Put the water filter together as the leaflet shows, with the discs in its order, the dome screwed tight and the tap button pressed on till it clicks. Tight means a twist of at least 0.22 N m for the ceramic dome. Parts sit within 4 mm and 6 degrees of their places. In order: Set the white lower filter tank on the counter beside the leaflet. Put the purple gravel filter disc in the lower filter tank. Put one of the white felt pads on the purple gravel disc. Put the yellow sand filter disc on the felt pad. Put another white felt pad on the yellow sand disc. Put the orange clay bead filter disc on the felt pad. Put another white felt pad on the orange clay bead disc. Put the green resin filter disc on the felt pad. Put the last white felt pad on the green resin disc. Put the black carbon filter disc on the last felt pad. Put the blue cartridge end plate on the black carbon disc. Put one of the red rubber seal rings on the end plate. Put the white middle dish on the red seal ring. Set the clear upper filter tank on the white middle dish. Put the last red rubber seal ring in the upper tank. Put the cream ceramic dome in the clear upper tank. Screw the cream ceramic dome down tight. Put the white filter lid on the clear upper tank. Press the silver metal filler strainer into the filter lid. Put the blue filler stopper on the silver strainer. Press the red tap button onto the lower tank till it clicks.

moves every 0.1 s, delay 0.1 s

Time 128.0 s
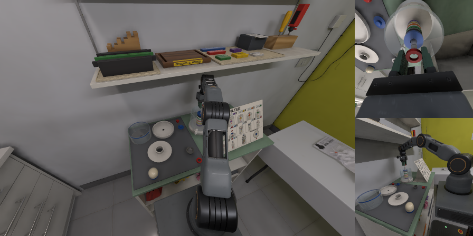C542 R546630421500600499595500532034e536575338

hold
hold
R500503500
R500506500
R500509500
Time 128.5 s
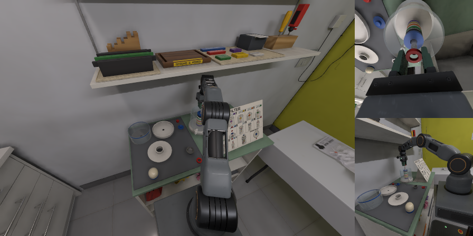C542 R546631421500600500595500531034e536575338

R500512500
R500519499
R500525500
R500525500
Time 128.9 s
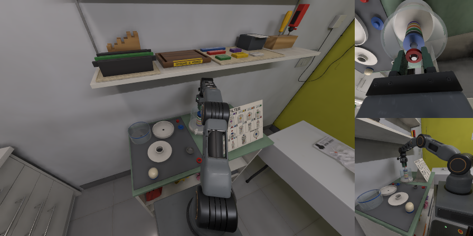C542 R546636421500600500595500531034e536576338

R500520500
R500512499
R500504500
hold
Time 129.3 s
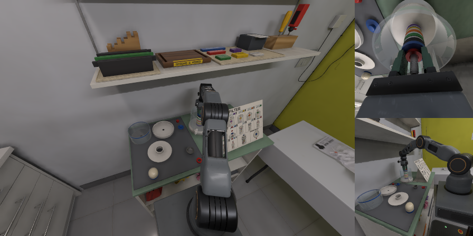C542 R546644421500600499595500531034e536578339

hold
hold
R500500500500500501514
R500500500500500501511
R500500500500500500500
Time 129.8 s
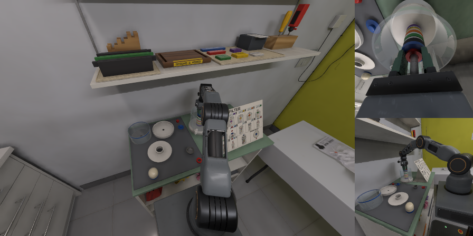C542 R546644421500600500595500532034e537578339

hold
hold
hold
hold
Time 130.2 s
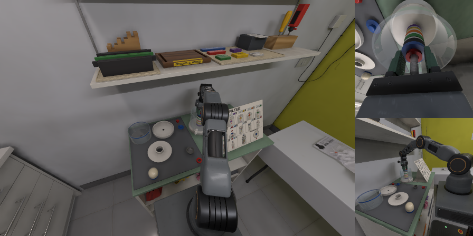C542 R546645421500600500595500532045e536578339

hold
R500487500
R500474500
R500465500
R497466499
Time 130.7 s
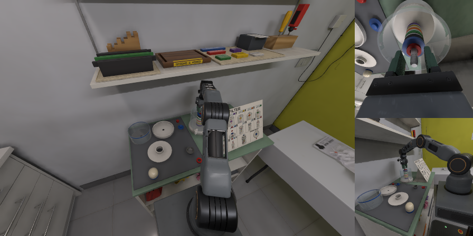C542 R546638421500600500595500532045e536577339

R489473500
R478484499
R464498498
R455509497
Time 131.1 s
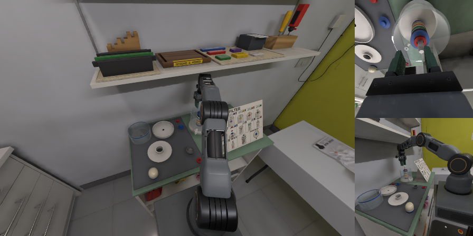C542 R539628421500600500595500531045e534574337

R451517497
R452523497
R454527497
R456530497
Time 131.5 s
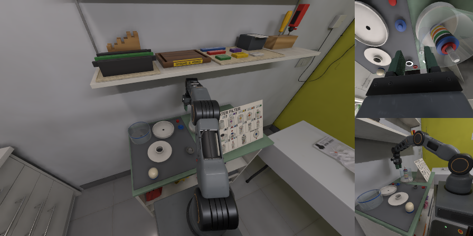C542 R520636420500600500595500531045e526573337

R458532498
R460535498
R463538498
R467541497
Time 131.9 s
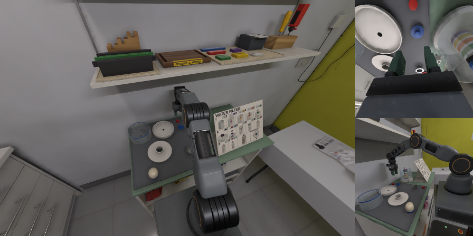C542 R502650419500600499595500531045e518577339

R474543498
R480542499
R489534500
R495524499
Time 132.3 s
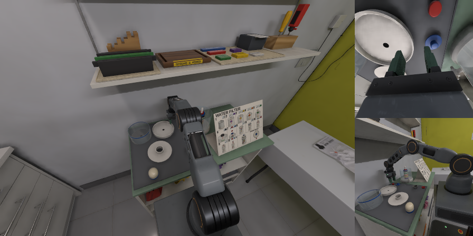C542 R492667419500600499595500531045e512586342

R500512499
R500504500
hold
hold
hold
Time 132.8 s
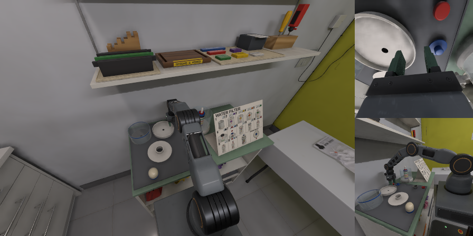C542 R491672419500600500595500531045e511590343

R500509500500500500485
R500519500
R500523500
R500518501
R500510500
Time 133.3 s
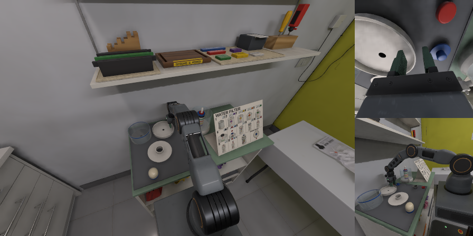C542 R491678418500600499595500531034e510593344

hold
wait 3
R500500500500500500470
hold
hold
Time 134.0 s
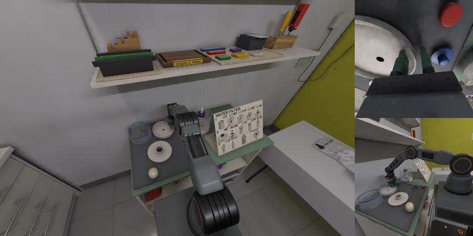C542 R491680419500600500595500531030e510595345

hold
hold
hold
hold
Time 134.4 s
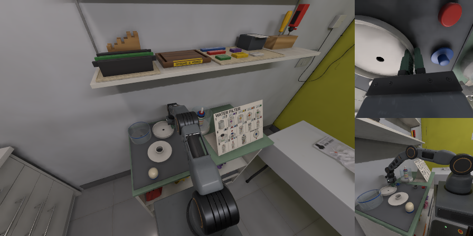C542 R491680419500600500595500531007e510595345

hold
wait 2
R501485500500502500500
R501469501500503500500
R504452503500506500500
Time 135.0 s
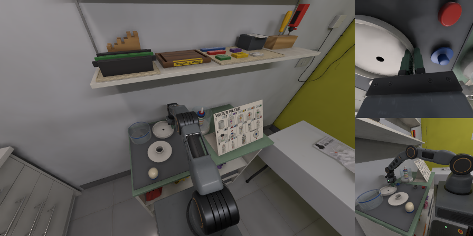C542 R491679418500600499595500531007e510593344

R507446504500510500500
R513443506500513500500
R519444507500514500500
R527448509500515500500
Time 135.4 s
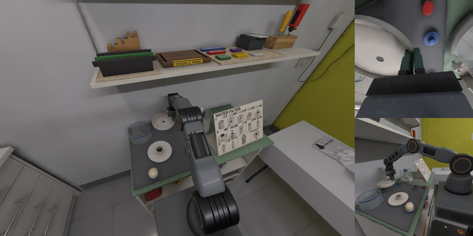C542 R494658420500600500598500518007e513584341

R534453510500516500500
R541460508500517500500
R546465506500517500500
R551471503500517500500
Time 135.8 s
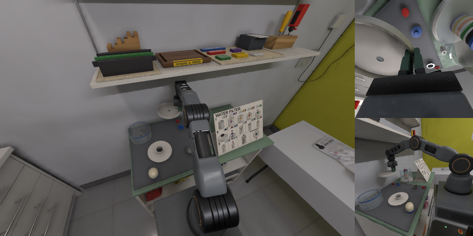C542 R508638424500600500600500495007e519580340

R555477500500517500500
R557483495500517500500
R557487491500516501500
R556492486500515500500
